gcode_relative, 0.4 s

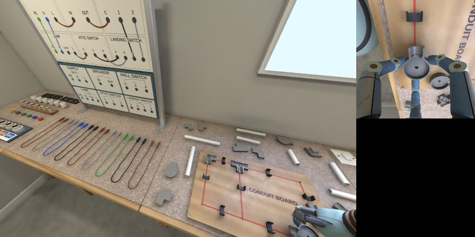R 168 -151 52, -1 0 -100, 78 -62 -1, 50, tips 0 -31 146, 30 17 146, -29 17 146. Base. Camera 70 224 543, 75 12 -65, 16 -99 0

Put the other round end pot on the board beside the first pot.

G91 G1 X-3.9 Y1.3 Z-17.4 A0.0 B0.0 C0.0 S35.4
